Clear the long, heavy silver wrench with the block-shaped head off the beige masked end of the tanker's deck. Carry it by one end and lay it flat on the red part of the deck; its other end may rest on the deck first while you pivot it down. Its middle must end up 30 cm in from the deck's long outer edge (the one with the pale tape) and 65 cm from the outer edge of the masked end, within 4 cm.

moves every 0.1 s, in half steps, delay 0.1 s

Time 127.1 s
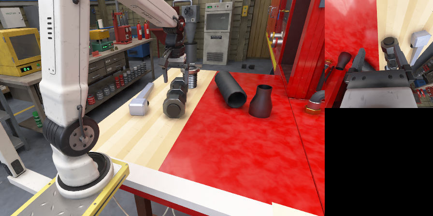C528 R505563421502600507405500530068

R425520618503494500500
R426522617504494499500
R428526618506494500500
R431530619506494500500
R431534619504494499500
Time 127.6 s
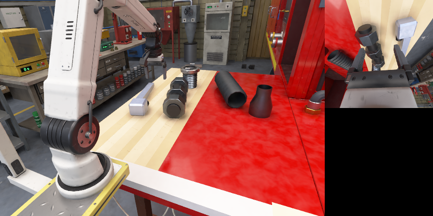C528 R487569449502600509403499525068

R432540617504494499500
R433546616504494499500
R436554613504494499500
R441564609504494499500
R449578601
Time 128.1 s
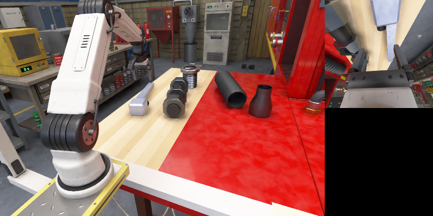C528 R468582482503599513402500520068

R461590592503496500500
R473590573
R486584549503498500500
R498560530
R501530513
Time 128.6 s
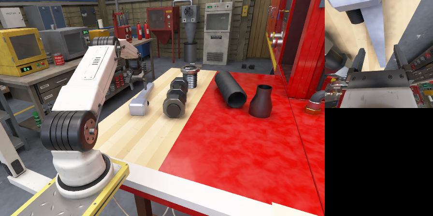C528 R461603499502599514402500518068

hold
hold
hold
R503518506
R505536511
R505550511497500500500
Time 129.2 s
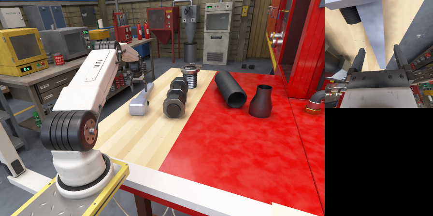C528 R461607500502599514402500517068

R505550511
R504546507
R501536504
R500520503500500500500
hold
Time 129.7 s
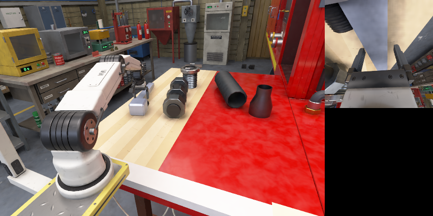C528 R462618502502599513402500517068

hold
R500498500500500500460
R500500500500500500460
R500500500500500500460
R500500500500500500460
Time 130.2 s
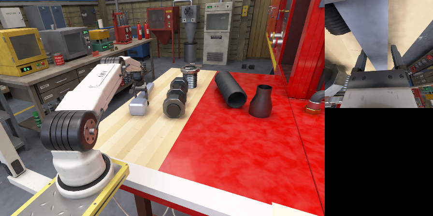C528 R462618502503599513402500517040

R497500500500500500490
R497500500500500500490
R497500500500500500490
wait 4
R494494497503496500500
R489486494504494499500
R479480484507486499500
R472474477510480499500
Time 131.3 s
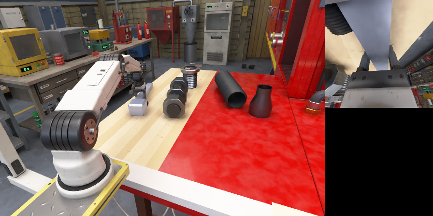C528 R460618500502599515401500512040

R467474465507474499500
R464476459503470500500
R466480450500470500500
R472472444500470500500
R478476436500470500500
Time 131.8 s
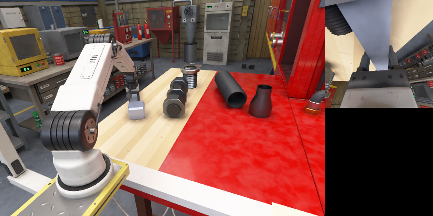C528 R452616488497598518401500485040

R482480432500470500500
R486486422499470499500
R492486419500470497500
R501488414499470499500
R508488410499472499500
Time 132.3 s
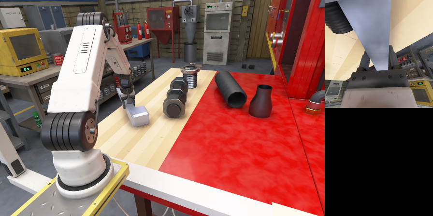C528 R448615468492598517410500457040

R516488407500476500500
R522488410500478500500
R529488412499480499500
R535490415499482499500
R542490416500484500500
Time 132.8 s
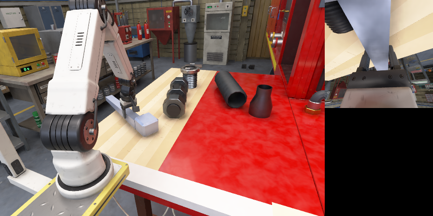C528 R454615444488598514421500439040

R544492419499486499500
R544496428497490497500
R540500440496492496500
R528506460494496494500
R515508478496498496500
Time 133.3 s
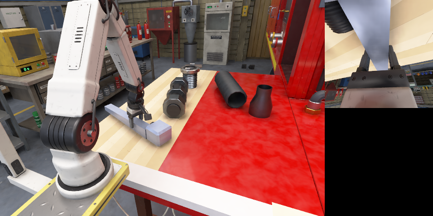C528 R465616427490599510428500431040

R506504492497500497500
R503496497500500500500
R501496499
hold
R500490500
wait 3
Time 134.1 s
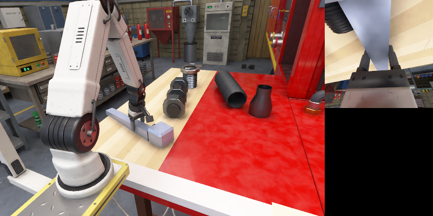C528 R465617426491599509428500431040

R500490500
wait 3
R500490500500500500520
R500500500
hold
hold
R500502497500500500508
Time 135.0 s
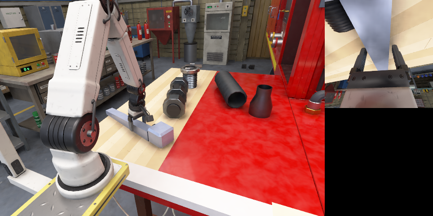C528 R465617426491599510428500431060

R493494504493500496500
R486480514486500488500
R478470521481500483500
R470468529474500475500
R461468540467500468500
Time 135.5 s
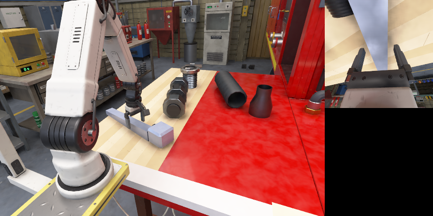C528 R462613429500600499428499431068

R455472548461500462500
R451476553459500459500
R449484551460502461500
R454492547464502465500
R456496544467500468500
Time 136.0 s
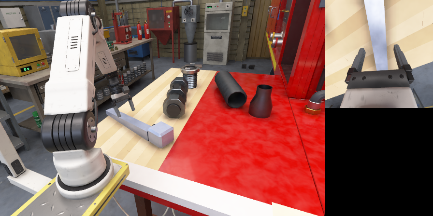C528 R449606442533587465428500431068

R458502543470500471500
R461510540472500474500
R474510525481500483500
R490504510
hold
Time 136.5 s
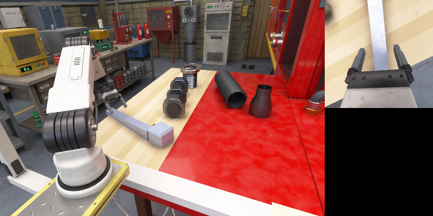C528 R440608451551568447428500431068

hold
R497516503
R493532507
R490544510
R493546510
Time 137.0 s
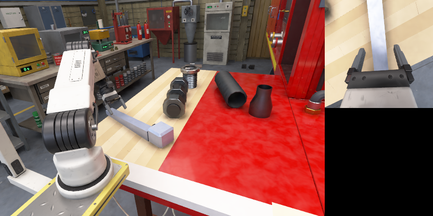C528 R439612453551568447428500431068

R494542506
R497532503
R499518501
hold
R500504500499500499460
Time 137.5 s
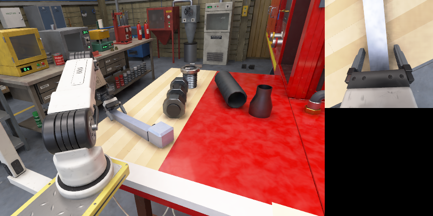C528 R438619454550568447428500431068

R500504500499500499460
R501504499499500499460
R500504497499500499460
hold
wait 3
R500484497503500503500
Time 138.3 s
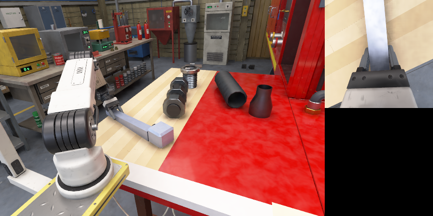C528 R438619454551568447428500431040

R502460496508500509500
R509428495515502516500
R514410492521502519500
R520398489525504523500
R527394485525504523500
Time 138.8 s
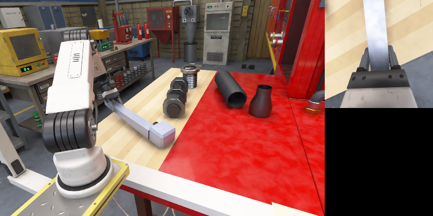C528 R441602452538583460427500431040

R534390481525506523500
R540394478525506523500
R546400473526508522500
R550406469526508522500
R555412465526510522500
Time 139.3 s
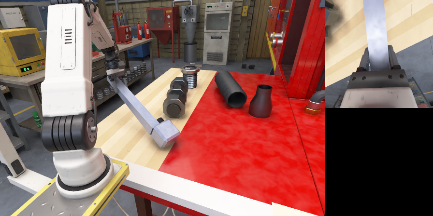C528 R451576446516597482424500435040

R558418459526510522500
R559422452526510522500
R562426446528510520500
R564434439528510520500
R562440435528510520500
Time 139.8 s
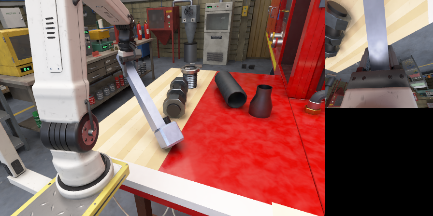C528 R466558435496600505420500441040

R563448429526510519500
R563454424526510519500
R560462418528510518500
R557470415528508518500
R553480419525506518500
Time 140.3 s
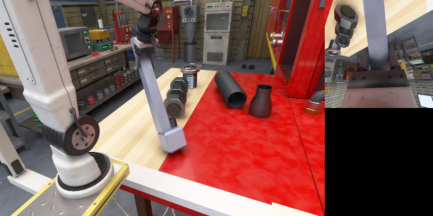C528 R482544415479592534415501447040

R549486426524504516500
R537492443517502512500
R525496462511502509500
R517494481503500506500
R516492493500500506500
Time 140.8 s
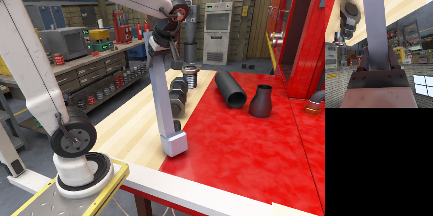C528 R492541400469580551414500448040

R514482500497500506500
R514472506497500506500
R507468507
R506458503500500500500
R504466496
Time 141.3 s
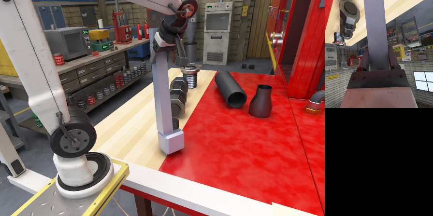C528 R494536401465579550415495448040

hold
hold
hold
R507488504497506500500
R515488510497510500500
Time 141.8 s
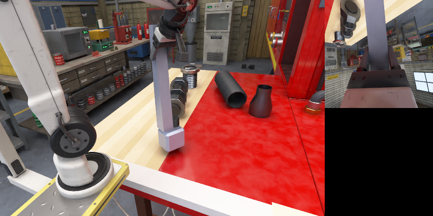C528 R495535401467580550414495450040

R519488515497516500500
R521488516500520497500
R525488518500526497500
R531482518500532497500
R533484521499534499500
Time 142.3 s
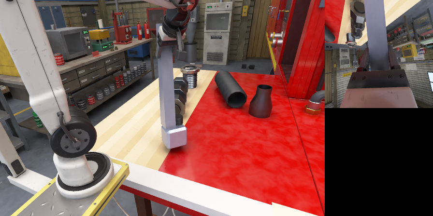C528 R501535406478580556405495469040

R533484523500536497500
R536488526500538497500
R538486525500538497500
R539488524499536499500
R538488522500538500500
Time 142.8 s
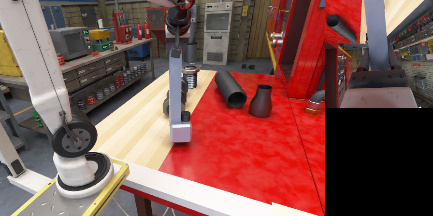C528 R510534414499580560400496503040

R538486522500538500500
R536484524499538499500
R538486522499538499500
R536486521499536499500
R535484519500536500500
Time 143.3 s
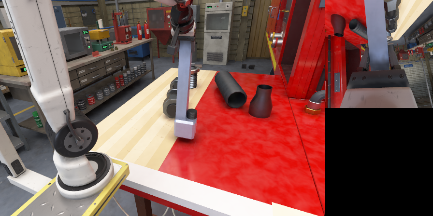C528 R519534419517580557406496534040

R535484519501538499500
R536484518501538499500
R536486518499538499500
R536484518500538500500
R534484518500538500500
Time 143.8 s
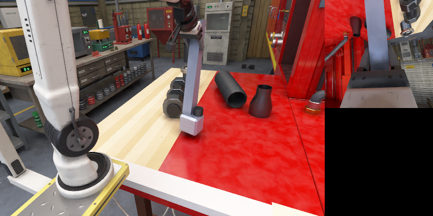C528 R530534425538580546426497567040

R534484518501538499500
R532484516501538499500
R531484515500538500500
R529484516500538500500
R529484516501538501500
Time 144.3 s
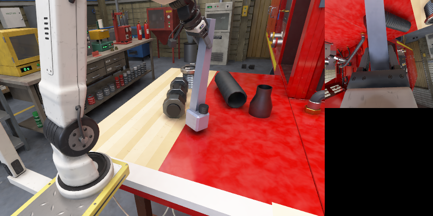C528 R538534430551580532450497587040

R529484516503538500500
R528484515501538499500
R527484513501536499500
R522484512501534499500
R520486512501534499500
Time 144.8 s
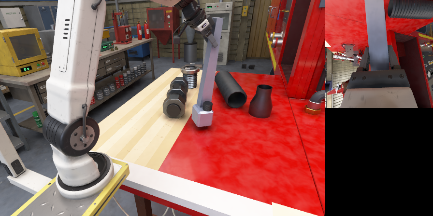C528 R546534434559580513483496598040

R517488509501528499500
R514488509501522499500
R510492507500516500500
R507498507501512501500
R504502504500508503500
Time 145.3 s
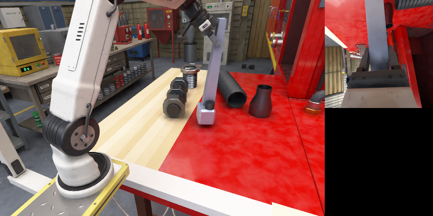C528 R551535436561580500506496600040

R501504504
R500508508496500501500
R500508514494500503500
R504510513494500503500
R508514509496500504500
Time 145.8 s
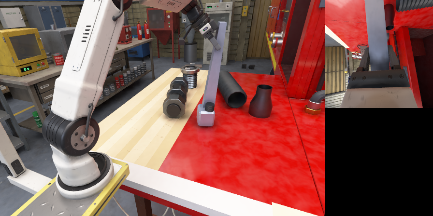C528 R552538439560580496507499600040

R520516503497502508500
R530520496501506513500
R541522488501512518500
R550528483502520523500
R553532474505526526500
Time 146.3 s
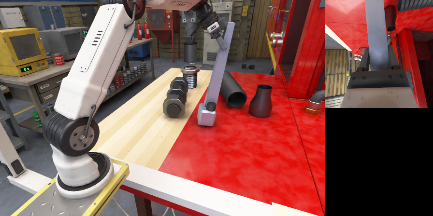C528 R561538438551586492515500599040

R550538466504528527500
R545544460505530528500
R539550454506532530500
R535556450508530531500
R530562447511530531500
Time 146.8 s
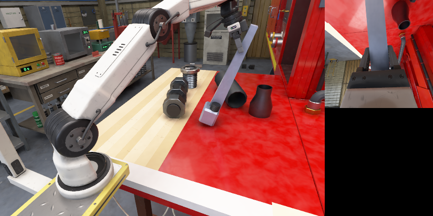C528 R574541428531594488541498591040

R528564443511530529500
R526580440512528527500
R521572438515526527500
R516578438518526527500
R517550431518526522500
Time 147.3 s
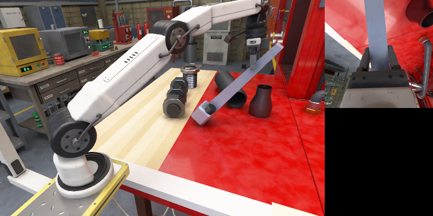C528 R580554413509599494561500579040

R515546428519524520500
R510552430519522520500
R507562429524520522500
R506570434524518522500
R504574438526516522500
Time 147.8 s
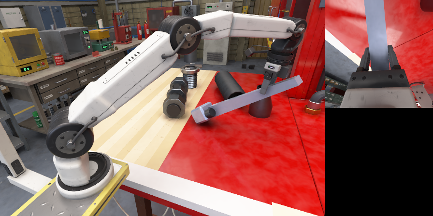C528 R583571392487598515577500564040

R501590443528514520500
R503594448528512520500
R504594455528510520500
R505592459529508519500
R505594468529506519500
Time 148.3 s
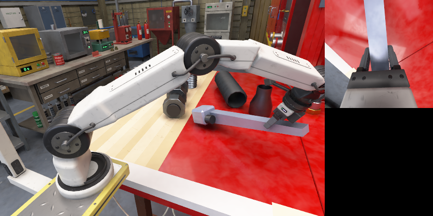C528 R584596379472586542583500556040

R505592476529504519500
R503584483525502518500
R503572489522502515500
R503552494515502510500
R501534499510500507500
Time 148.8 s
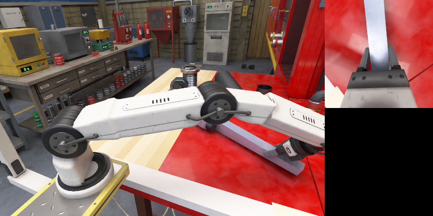C528 R585617375461570560584500554040

R501514499506500503500
hold
hold
R501496499500500500500
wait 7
R501496499500500500516
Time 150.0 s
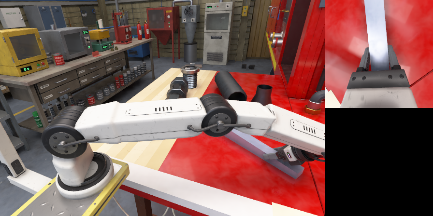C528 R586618375460568562584500554040

R500500500
hold
hold
R499502501500500500512
R497484500
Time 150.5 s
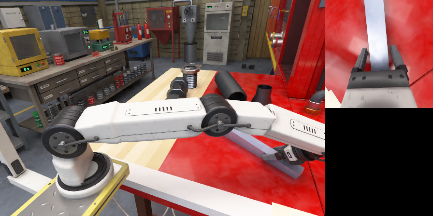C528 R586618375460568562584500554066

R494456500500502500500
R489430500
R482412498
R475410494
R466418488
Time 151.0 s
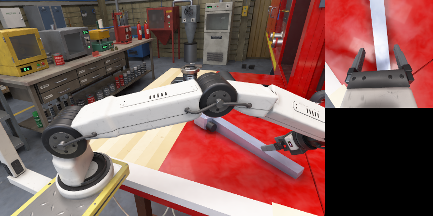C528 R583602375461568562585499553068

R472444488
R487474495
hold
hold
hold
